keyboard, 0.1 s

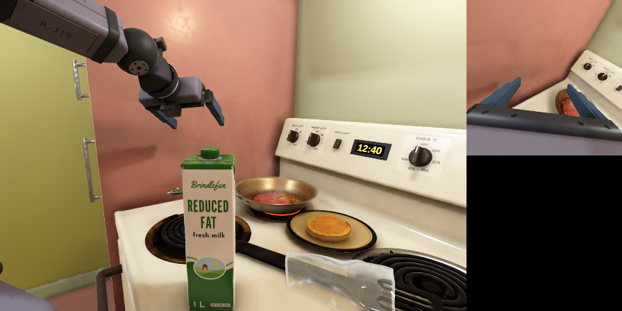R -96 48 665, 22 47 85, 97 -8 -21, 122. Camera 299, 0 20 98, 100 1 0

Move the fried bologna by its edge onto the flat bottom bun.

> d20 f1 w3 i2 e3
